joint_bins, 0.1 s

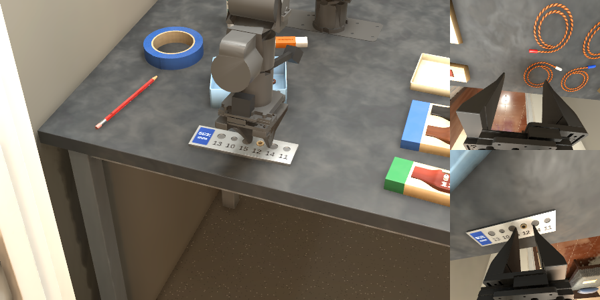R joints -1 32 86 52 89 0, 462 -302 20, 17 1 -98, 2 100 2, 30. L joints 1 25 73 82 92 0, 398 298 125, -1 4 -100, 3 100 4, 75. Camera 1325 10 774, -70 -30 -65, -37 93 -3

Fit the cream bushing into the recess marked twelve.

128 125 124 135 128 128 137 128 128 128 128 128 128 255
